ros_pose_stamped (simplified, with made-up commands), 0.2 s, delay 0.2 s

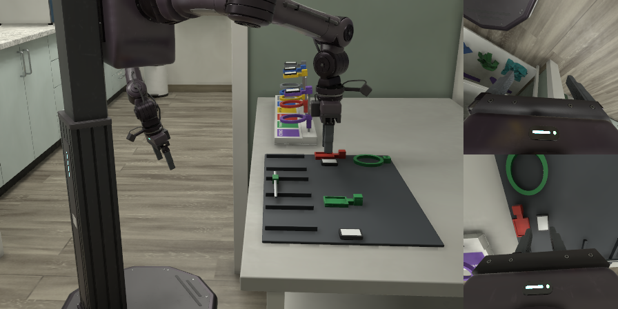R 390 -448 876, 1 0 -100, -53 -85 0, 36. L 221 268 638, 30 0 -96, 0 100 0, 110. Base. Camera -431 -1476 1305, 44 83 -33, 88 -47 -1
right_pose: {position: {x: 0.3900, y: -0.4480, z: 0.8760}, orientation: {x: 0.961, y: -0.276, z: 0.003, w: 0.001}}
right_gripper: {position: 0.0360}
left_pose: {position: {x: 0.2209, y: 0.2682, z: 0.6378}, orientation: {x: -0.002, y: 0.989, z: 0.000, w: 0.149}}
left_gripper: {position: 0.1100}
base: {forward: 0.0000, left: 0.0000, turn_left: 0.000}

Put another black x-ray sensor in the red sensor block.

right_pose: {position: {x: 0.3929, y: -0.4542, z: 0.8745}, orientation: {x: 0.961, y: -0.276, z: 0.002, w: 0.001}}
left_pose: {position: {x: 0.2206, y: 0.2684, z: 0.6378}, orientation: {x: -0.002, y: 0.989, z: 0.000, w: 0.149}}
base: {forward: 0.0000, left: -0.0001, turn_left: 0.000}
